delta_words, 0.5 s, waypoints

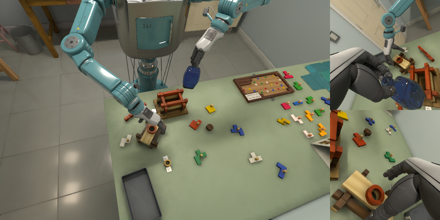R 2 665 321, 0 100 0, 91 0 -41, 96, tips 15 -10 124, 23 100 126, 7 104 126. L 179 457 526, -4 100 -6, 59 7 80, 15, tips 15 -30 124, 23 -61 125, 6 -60 125. Base. Camera 761, 8 85 52, 100 -10 0

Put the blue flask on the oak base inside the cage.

R right 0t500500500i500503499m500499500 L left 60 down 4 near 32 ccw 19 close 14t502485495i499507498m499507497 B500500500
